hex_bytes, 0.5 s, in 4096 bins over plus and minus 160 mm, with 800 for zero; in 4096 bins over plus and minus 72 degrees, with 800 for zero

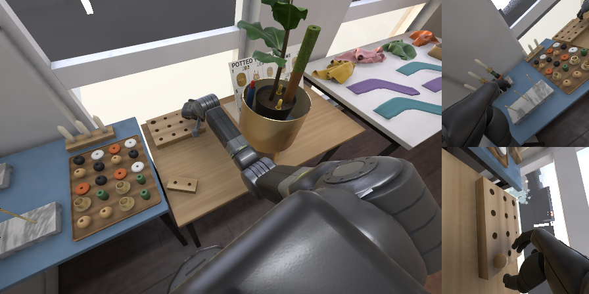R -106 598 617, 19 86 48, -93 0 36, 52, tips 15 13 124, 23 80 125, 7 80 125, -10 40 66, -22 39 60. L -543 342 -13, 1 100 0, 36 0 -93, 96, tips 15 31 112, 21 -124 112, 4 -125 113, -13 -125 110, -29 -121 89. Base. Head -36 52. Camera 681, 1 80 60, 100 -2 0

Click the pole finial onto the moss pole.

8347E38578008008008788098408008017D67FA7F37C9800800800800800800800800800800800800800000800800800800800800800800800800800800800800800800800800800800
